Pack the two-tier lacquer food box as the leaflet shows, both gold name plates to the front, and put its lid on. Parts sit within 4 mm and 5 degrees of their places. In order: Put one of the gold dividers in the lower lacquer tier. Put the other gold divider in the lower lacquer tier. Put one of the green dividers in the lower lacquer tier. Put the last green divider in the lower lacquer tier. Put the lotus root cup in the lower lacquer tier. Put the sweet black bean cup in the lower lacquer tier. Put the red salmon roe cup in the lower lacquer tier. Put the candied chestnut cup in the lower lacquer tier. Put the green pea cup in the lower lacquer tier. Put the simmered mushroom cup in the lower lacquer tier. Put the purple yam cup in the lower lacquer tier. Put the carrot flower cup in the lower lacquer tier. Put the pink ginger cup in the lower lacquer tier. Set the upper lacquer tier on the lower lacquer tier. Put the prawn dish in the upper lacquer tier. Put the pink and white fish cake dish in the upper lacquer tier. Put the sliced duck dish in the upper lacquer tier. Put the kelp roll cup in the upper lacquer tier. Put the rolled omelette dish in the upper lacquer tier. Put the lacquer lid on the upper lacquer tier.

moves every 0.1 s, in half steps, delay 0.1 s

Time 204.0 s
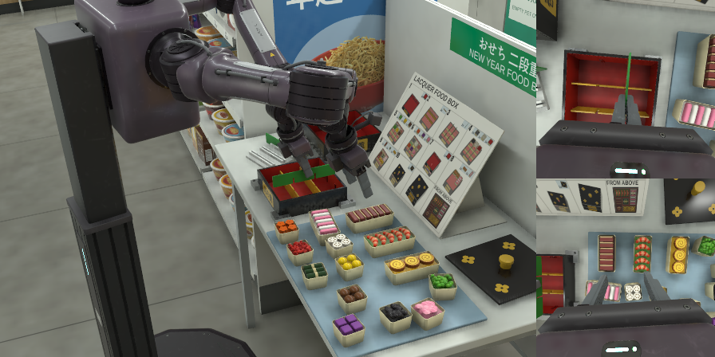C530 R546706586529595513541500409063e517612508 L518728643528595511532501405002e472613687

hold
hold
hold
L501498502501502496500
L503498503501502491500
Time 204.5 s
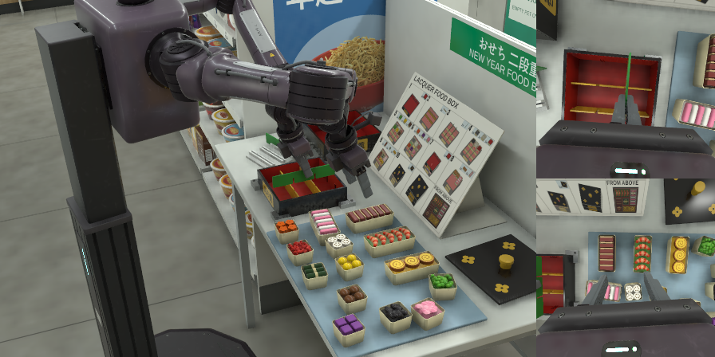C530 R546706586529595513541500409063e517612508 L518728643529595511531501405002e472613687

L501504504502500493500
L496510501
L494508500
L493504498
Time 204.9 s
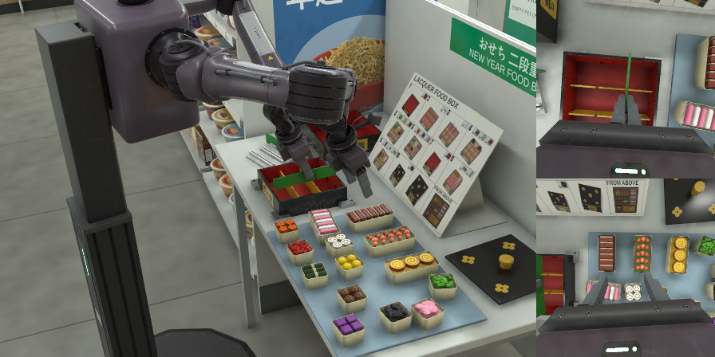C530 R546706586529595513541500409063e517612508 L518729643532594512531501405002e472614686

L493510498
L496520499499500503500
L499522503497500505500
L501522502498500507500e500524500
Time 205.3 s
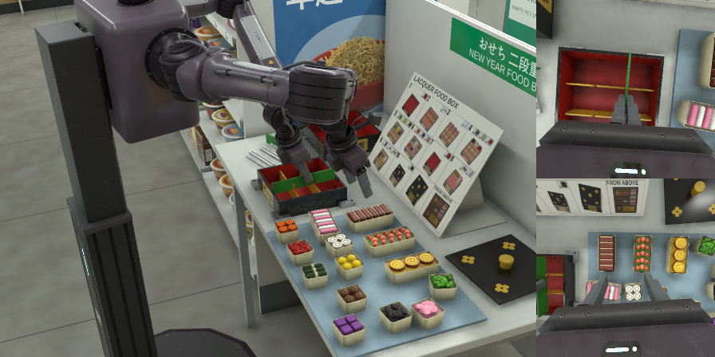C530 R546706586529595513541500409063e517612508 L517733643530595511531501405002e472617686

hold
L499502503
hold
hold
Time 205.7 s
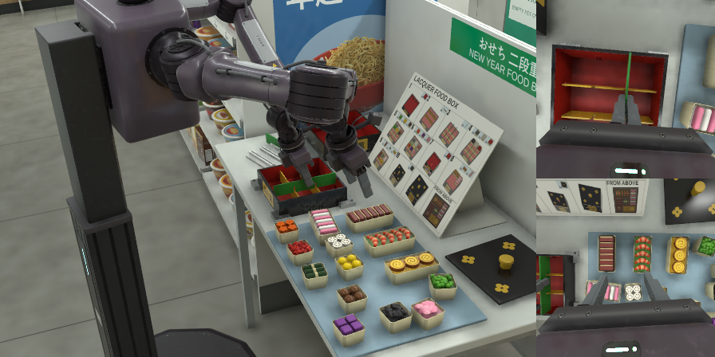C530 R546706586529595513541500409063e517612508 L518735643528595510531501405002e472619686

L496504499500498500500
L496510499
L496508499
L498502501
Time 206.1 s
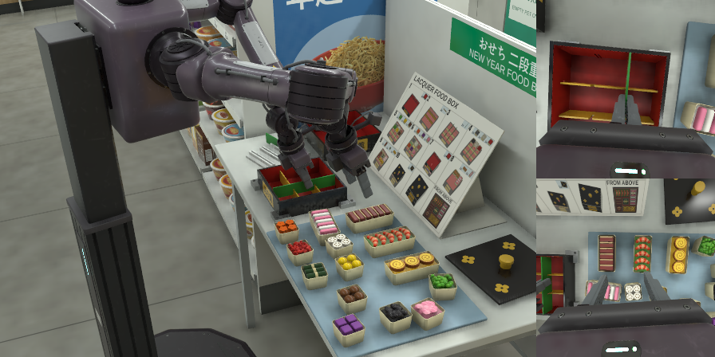C530 R546706586529595513541500409063e517612508 L517737643528595511532501405002e472620686

L499500498
L499502498
L496502501
L495500504e493514513
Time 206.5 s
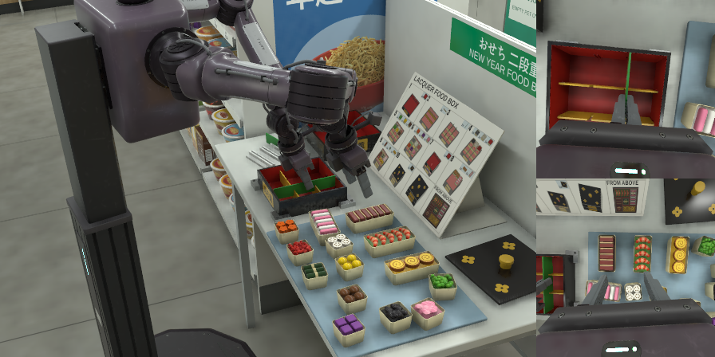C530 R546706586529595513541500409063e517612508 L517737643528595511532501405002e473621685

L497500503e492522513
L498502501e495516506
Le498510501
hold
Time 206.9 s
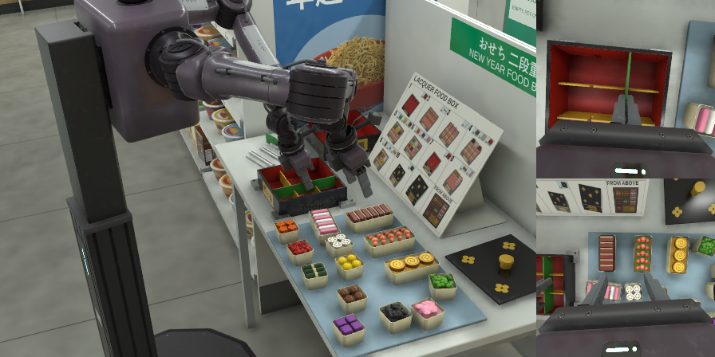C530 R546706586529595513541500409063e517612508 L517738643528595511532501405002e471624687

hold
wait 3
L497498503
hold
hold
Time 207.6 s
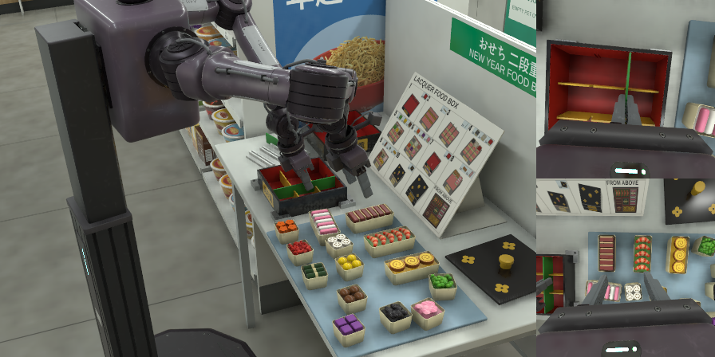C530 R546706586529595513541500409063e517612508 L517738643528595510532501405002e471624688

L498506501
L498512501
L498514501
L498512501
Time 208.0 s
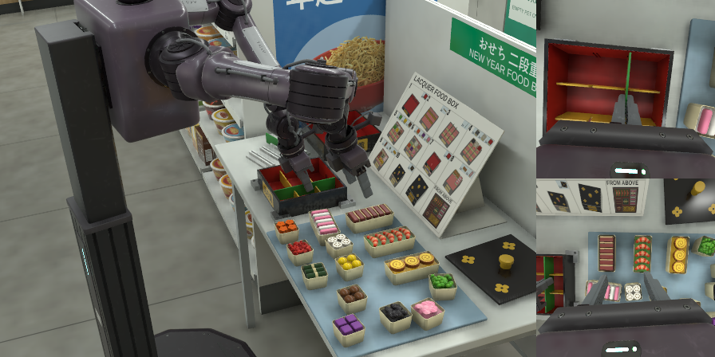C530 R546706586529595513541500409063e517612508 L518740643528595511532501405002e471626687

L496510499
L497508499
L498504501
hold
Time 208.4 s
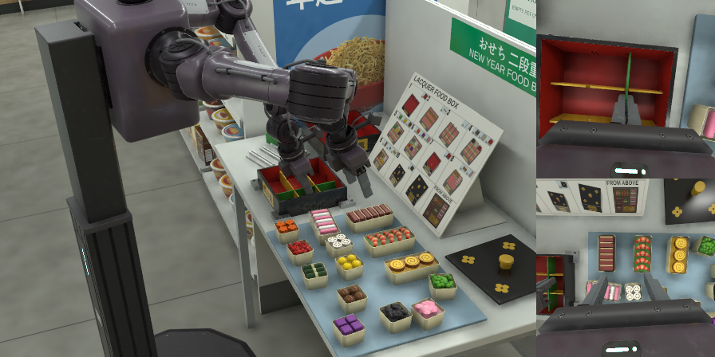C530 R546706586529595513541500409063e517612508 L517742643528595511532501405002e471627687

hold
L498500501500500500522
hold
hold
hold
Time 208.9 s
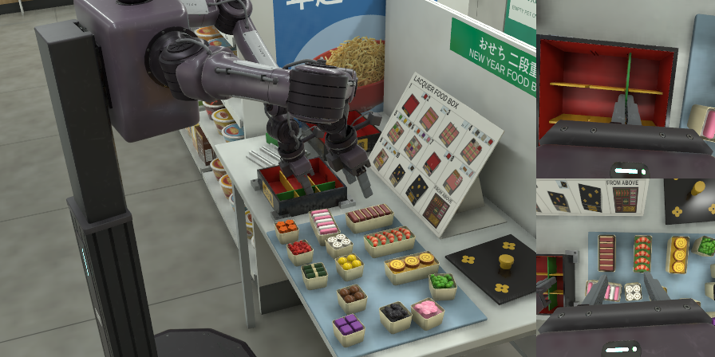C530 R546706586529595513541500409063e517612508 L518742643528595511532501405016e471627687

hold
hold
L496486499
L494466500
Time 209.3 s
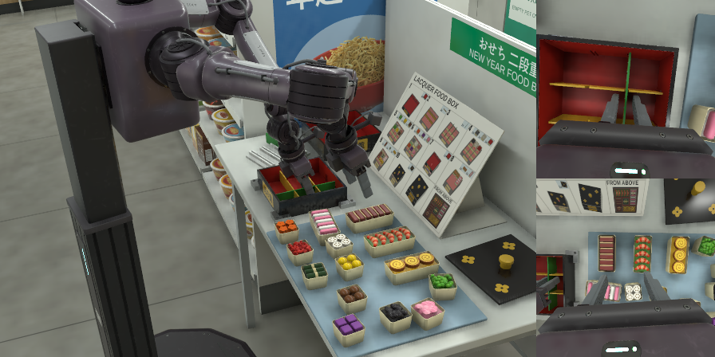C530 R546706586529595513541500409063e517612508 L517741643528595510532501405024e471626687

L490446501500506500500
L485432500500518500500
Re504500505 L480434510500526500500e483440534
L468450531500532500500e469442547
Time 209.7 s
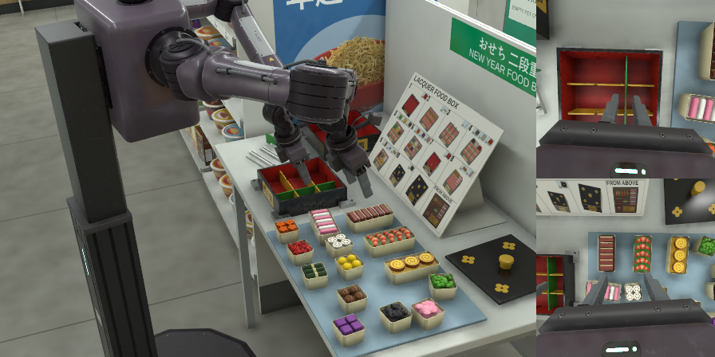C530 R546706586529595513541500409063e517612508 L515728644529595507520501402024e469616693

L458468547500534500500
L454482554498534501500e441480573
L456490560498534501500e429506581
L457494564500534500500e416518580
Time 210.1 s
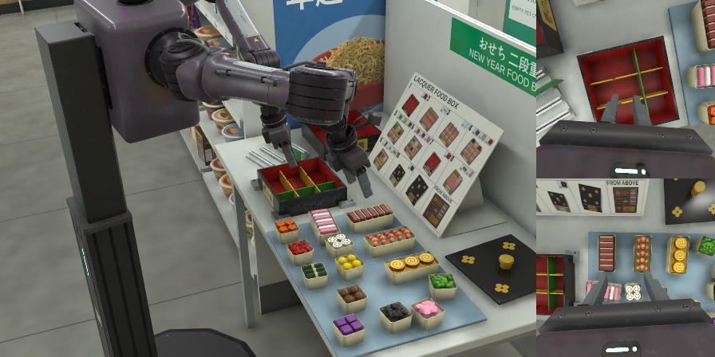C530 R546706586529595513541500409063e517613508 L505723655530595499494500400024e456610708

L461492564500536500500e413518571
L466492565500536500500e410518561
L471492568500534500500e412508548
L474494571500534500500e418508538
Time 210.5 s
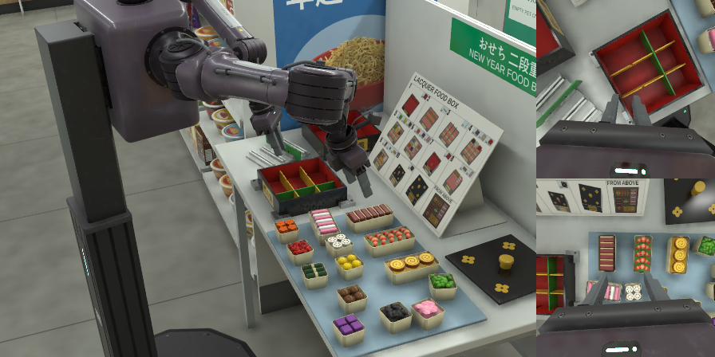C530 R546706586529595513541500409063e517613508 L498721670528595491468500405024e435613722

L479492574500536500500e425508529
L483494572500536500500e438510521
L489492573500534500500e452504513
L493492573500534500500e465496509
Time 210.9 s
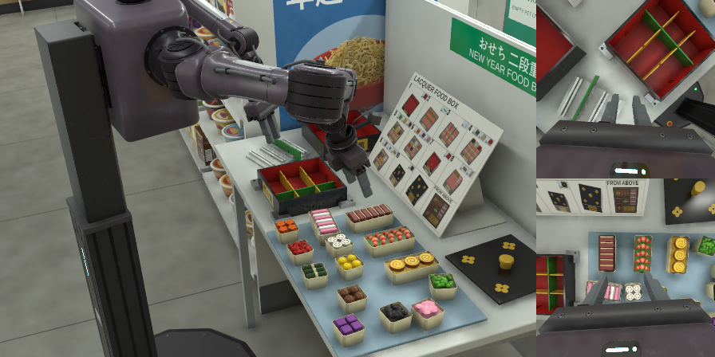C530 R546706586529595513541500409063e517612508 L494720686525595483444500417024e420615727

L498492574500536500500
L502492575500536500500
L506492574502532499500
L510492572502528499500
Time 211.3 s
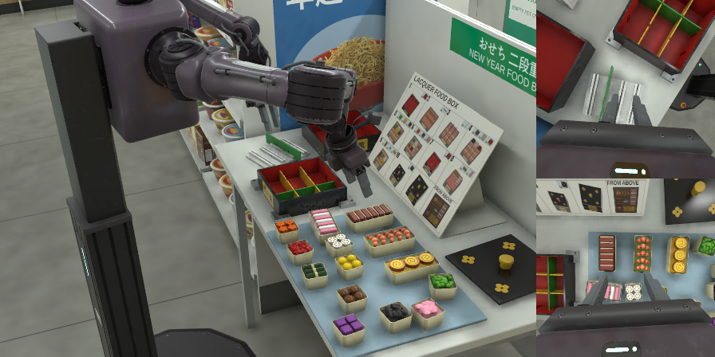C530 R546706586529595513541500409063e517613508 L495718703520595477424500435024e417613728

L511492563501520502500e518504498
L512494551
L506496534
hold
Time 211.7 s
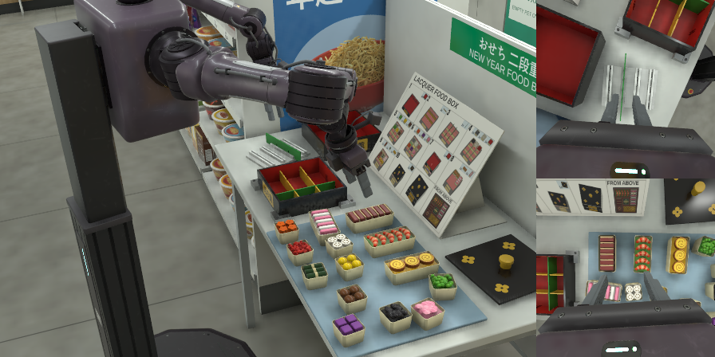C530 R546706586529595513541500409063e517613508 L497717715517595475419499442024e420613727

hold
hold
hold
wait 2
L499500498
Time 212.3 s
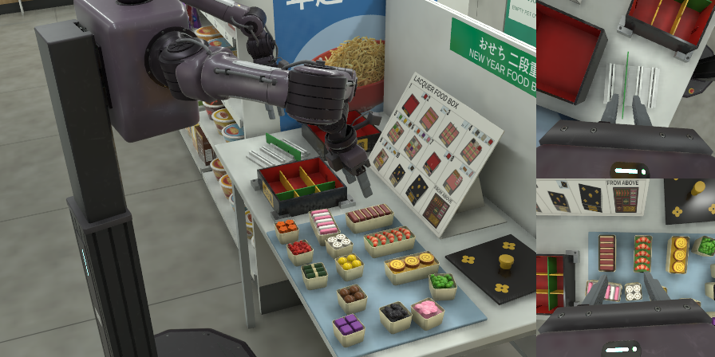C530 R546706586529595513541500409063e517613508 L498717715517596476419500442024e420613727

hold
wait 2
L502518493
L507540487
L509560482
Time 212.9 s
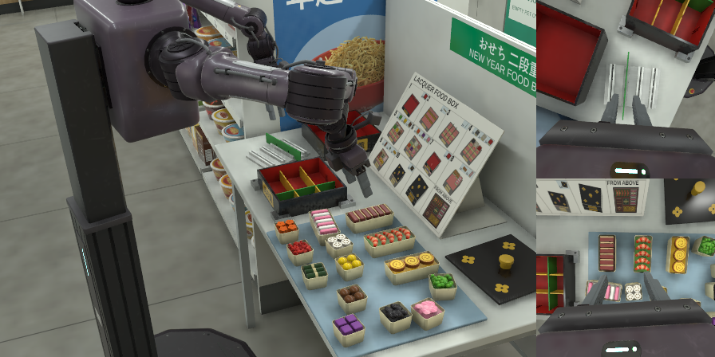C530 R546706586530595513541500409063e517613508 L498720714517596476419500442024e422615727

L512570479
L511568480
L509558482
L507544487501500497500
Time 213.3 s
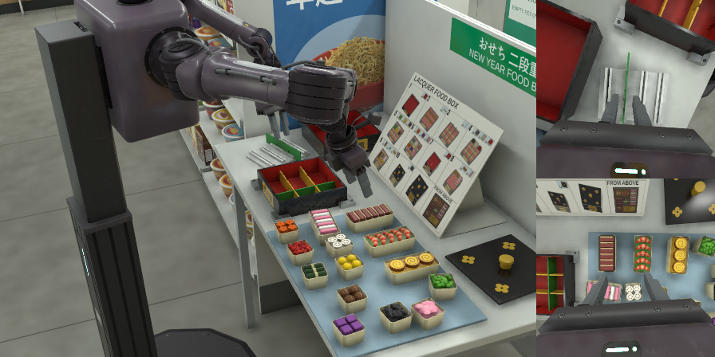C530 R546706586529595513541500409063e517613508 L501735710517596476419499442024e430623724

L503530491
L501514496
L499502498
hold
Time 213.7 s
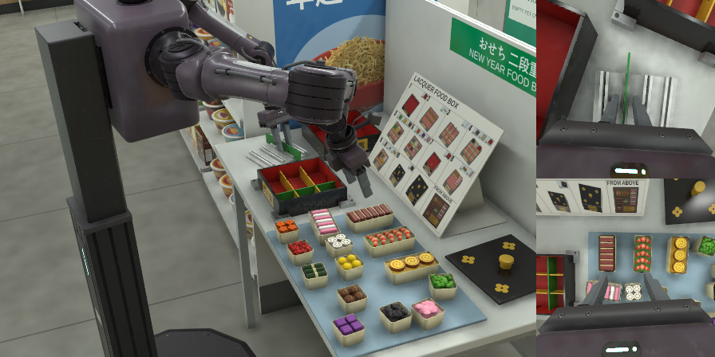C530 R546706586530595513541500409063e517613508 L502741708518596476419500442024e431626723

L498498501500500500476
hold
hold
L497500499
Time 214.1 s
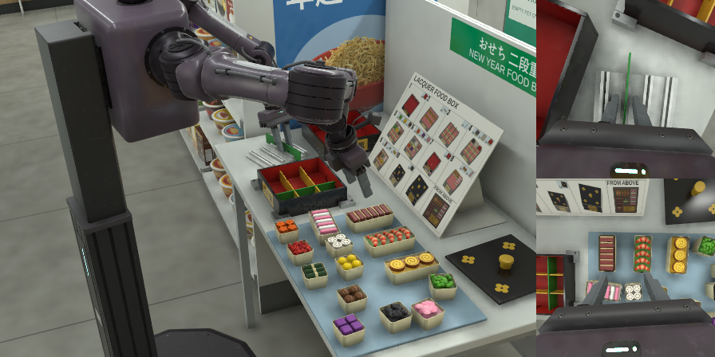C530 R546706586529595513541500409063e517613508 L502741708517596476419500442024e431626723

hold
hold
hold
hold
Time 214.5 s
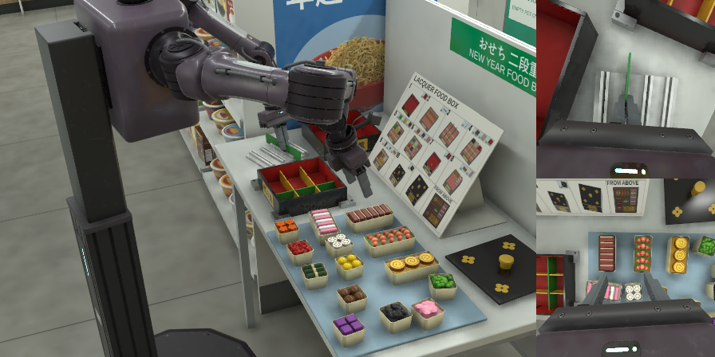C530 R546706586529595513541500409063e517613508 L502741708517596476419500442002e431626723

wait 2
L497476499
L497452499
L500428494
L500416485500498500500
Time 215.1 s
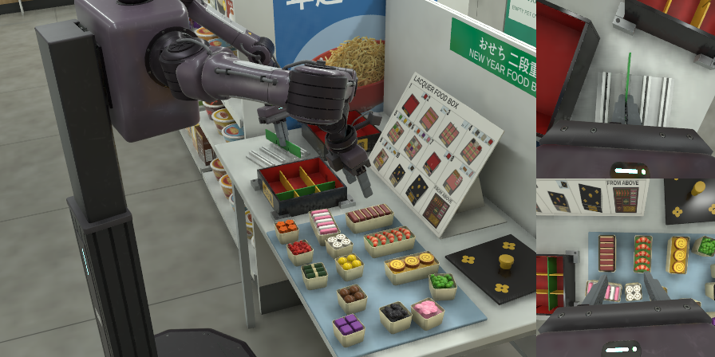C530 R546706586529595513541500409063e517613508 L502734708518596476419500442002e428621725

L503434470500486500500
L508464458498472501500
L510486451498466501500
L510496451500464500500
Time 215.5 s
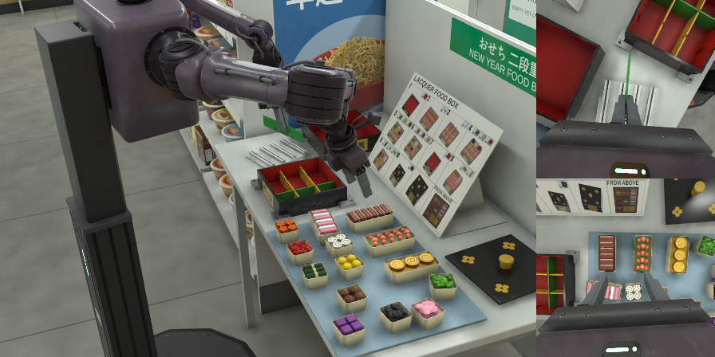C530 R546706586530595513541500409063e517613508 L504722701521595479428500430002e425618726

L510498451500464500500
L508498451500464500500
L508498451500462500500e521506493
L508500451500462500500
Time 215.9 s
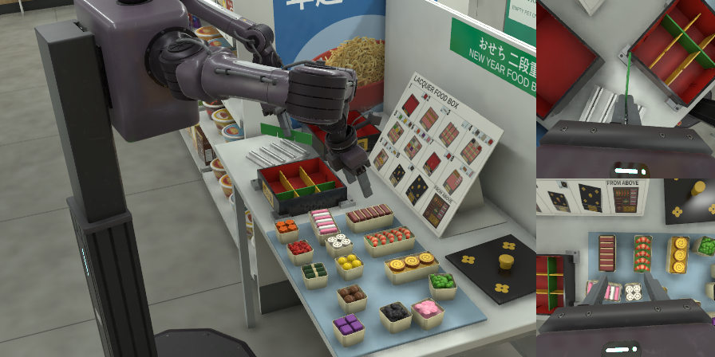C530 R546706586529595513541500409063e517613508 L506722690525596485450500413002e428620725

L510498451500464500500
L508498451500464500500
L506498452499462498500
L506500452500462500500
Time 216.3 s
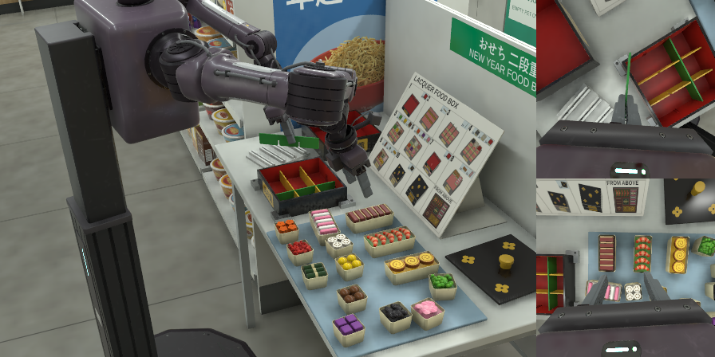C530 R546706586529595513541500409063e517613508 L509722679529596493477500403002e434623722

L508500451500462500500
L506500452500462500500
L506498452500464500500
L506498452500464500500
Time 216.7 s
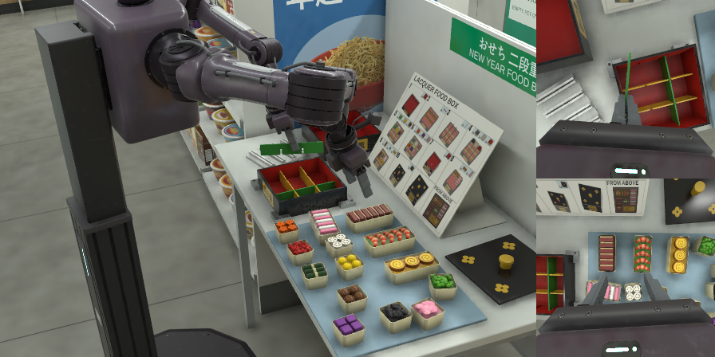C530 R546706586529595513541500409063e517613508 L511722668530596502506500400002e444627717

L505502455500464500500
L504508459500468500500
L502522472500482500500
L502530485500494500500
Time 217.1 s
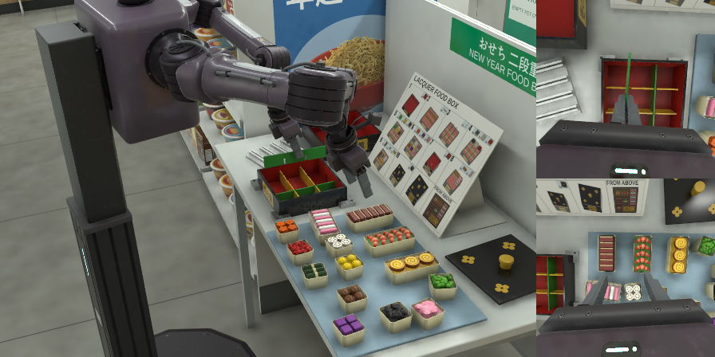C530 R546706586529595513541500409063e517613508 L513724659528596509530500405002e453632709

L498520494
L496506501
hold
hold
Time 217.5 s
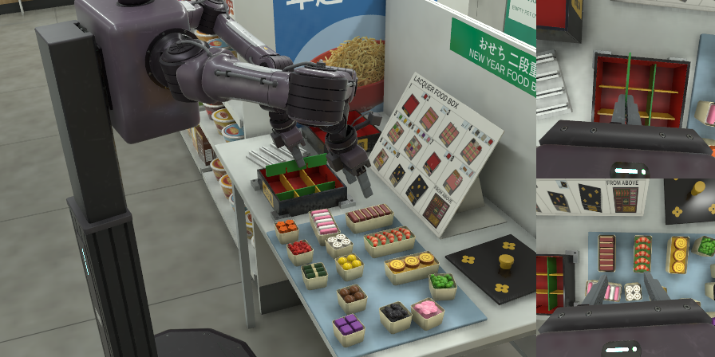C530 R546706586529595513541500409063e517613508 L513728658528596509531500405002e454633708

hold
hold
L500500500500498494500
L501500502501498491500
L499506503502498493500
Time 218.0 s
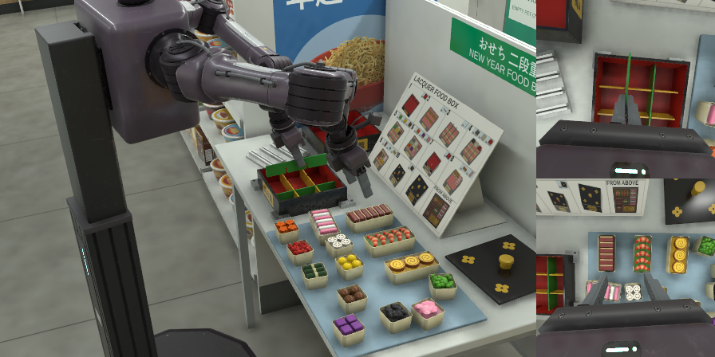C530 R546706586529595513541500409063e517613508 L513728657530595510532500405002e453634708

L498510501
L496508499
L494504500
L494510500
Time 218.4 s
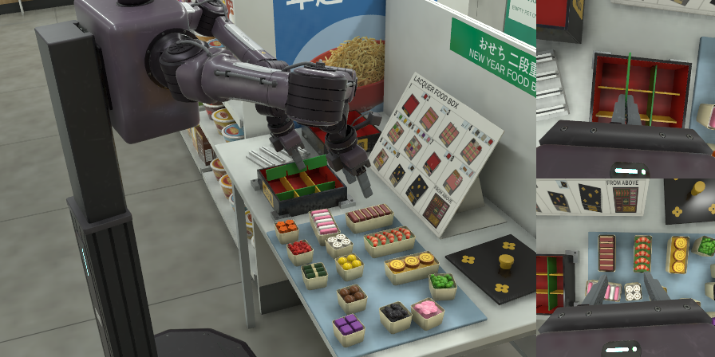C530 R546706586529595513541500409063e517613508 L513730657532594511533500405002e453635708

L496518501499500503500
L498522501497500505500
L500522500498502507500
L498512501
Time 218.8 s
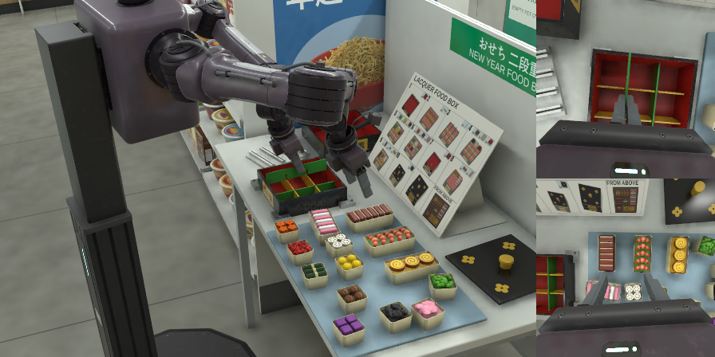C530 R546706586529595513541500409063e517613508 L513734657529595510533500405002e454637707

L498502501
hold
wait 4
L497498503
hold
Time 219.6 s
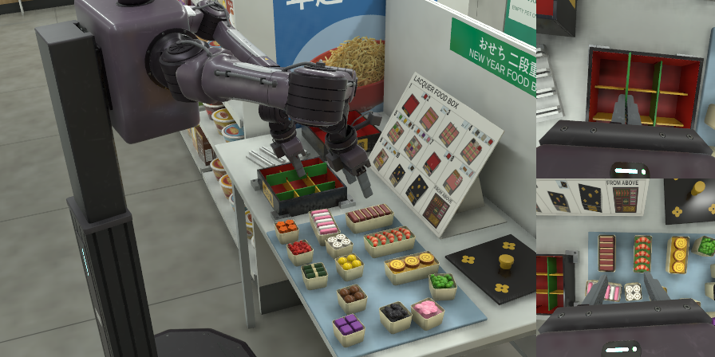C530 R546706586529595513541500409063e517613508 L513735657528595510532500405002e454637707

hold
hold
L497504499
L497510499
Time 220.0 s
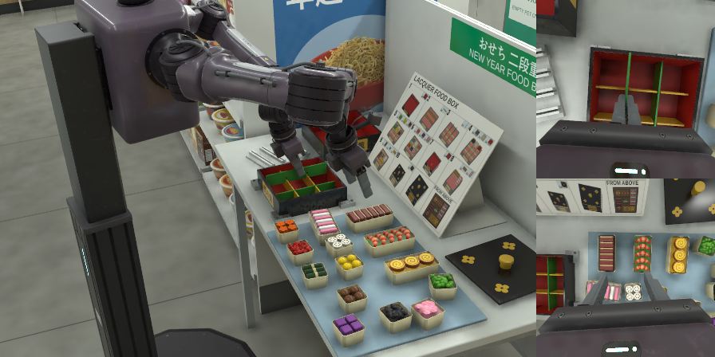C530 R546706586529595513541500409063e517613508 L513736658528595510532500405002e454637707

L497508499e505498494
L497504499
L497502499
L497502499
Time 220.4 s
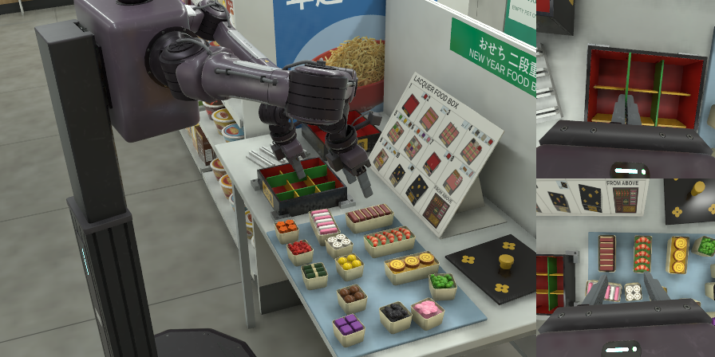C530 R546706586529595513541500409063e517613508 L513737657528595510532500405002e454637706

L498502501
L496504501
hold
hold
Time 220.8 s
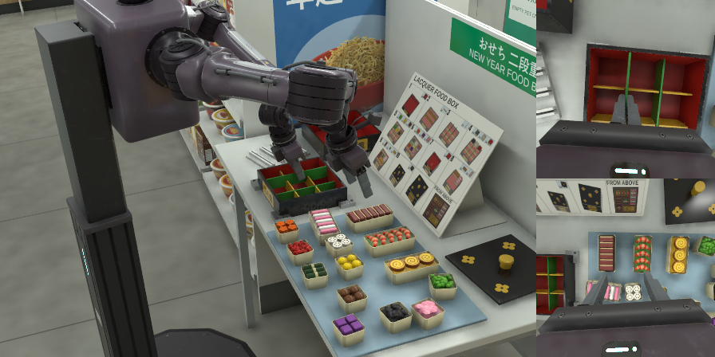C530 R546706586529595513541500409063e517613508 L513738657528595510532500405002e454638706

hold
L498504501
L499510503
L498512501
L498512501
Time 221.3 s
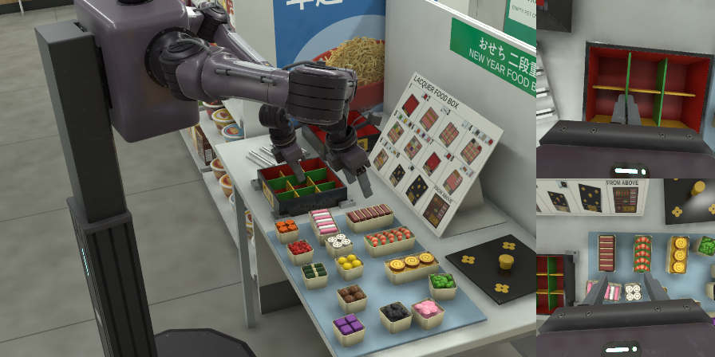C530 R546706586529595513541500409063e517613508 L513740657528595509532500405002e454639706

L498510501
L498508501
hold
hold
